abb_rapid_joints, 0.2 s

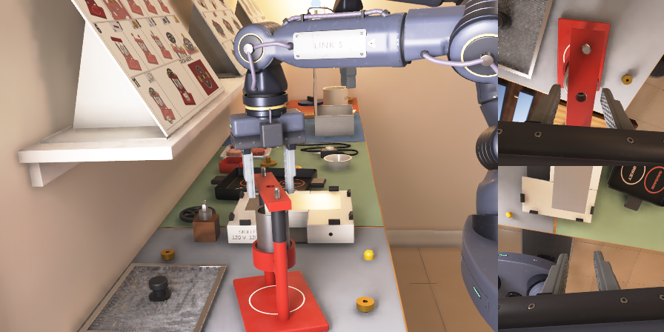R joints -5 7 11 77 -21 101 -2, 401 -247 319, 0 0 -100, 26 -97 0, 32. L joints -6 32 12 65 -26 90 -55, 537 189 218, 0 0 -100, -95 -30 0, 52. Torso joints 479. Base. Camera 430 1012 500, 16 -95 -28, -99 -15 -7
T_ROB_R: MoveAbsJ [-4.5,6.8,11.2,77.4,-21.2,100.9,-2.4], vmax, fine, tool0;
T_ROB_R: g_MoveTo 32.2;
T_ROB_L: MoveAbsJ [-5.7,31.7,11.8,65.2,-25.5,89.5,-54.8], vmax, fine, tool0;
T_ROB_L: g_MoveTo 51.9;
Set_torso [478.5];
Set_base [0.0,0.0,0.0];

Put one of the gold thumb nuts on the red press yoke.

T_ROB_L: MoveAbsJ [-6.5,31.5,12.0,62.4,-25.5,92.5,-55.2], vmax, fine, tool0;
Set_base [0.0,0.1,0.0];
